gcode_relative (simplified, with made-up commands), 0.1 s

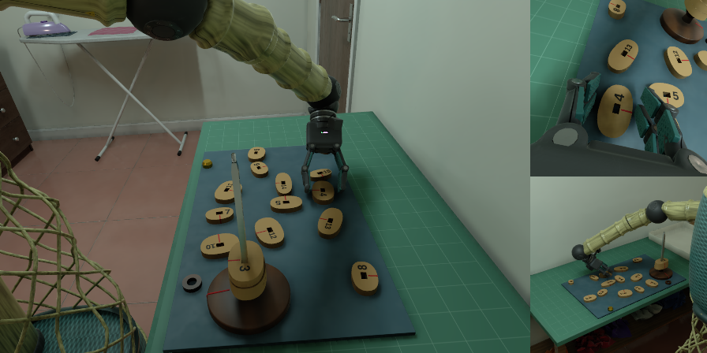R 826 19 40, -11 -70 -70, -99 16 1, 65. Camera 653 -638 498, 5 84 -54, 99 -9 -5

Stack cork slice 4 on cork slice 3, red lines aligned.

G91 G1 X0.0 Y0.0 Z0.0 A0.0 B0.0 C0.0 S46.6
